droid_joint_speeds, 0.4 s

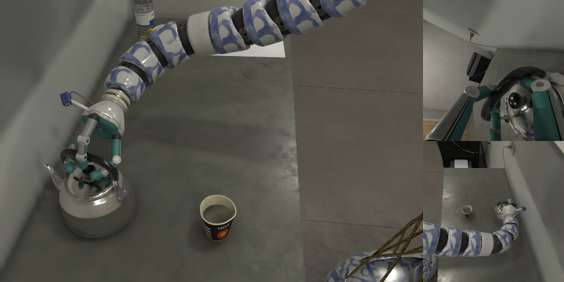R joints 18 15 0 7 79 -26 75, 885 -95 922, 42 88 -24, -11 -21 -97, 38, tips 0 12 134, 28 21 146, -27 22 146. Torso joints 733. Camera 689 497 1529, -8 -72 -69, -99 11 0

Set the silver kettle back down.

[0.01, 0.01, 0.00, -0.02, 0.01, 0.00, -0.06, 0.65, 0.000, 0.000, 0.000, 0.000, 0.000, 0.000, -0.001, 0.004, 0.001, -0.001]
